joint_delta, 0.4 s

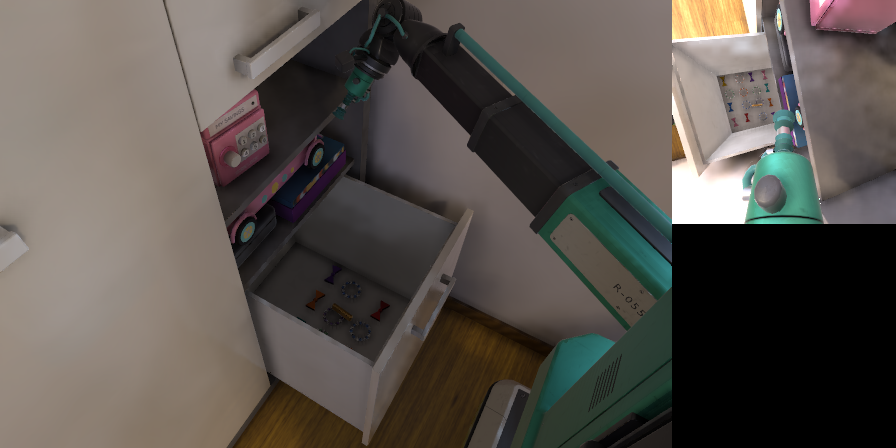R joints -63 99 131 131 -145 95 -118, 290 710 41, -50 30 -82, 0 94 34, 40. Torso joints 313. Camera -333 331 612, 54 33 -77, 52 -85 0

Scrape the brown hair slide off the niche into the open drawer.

R516514488488496629497500
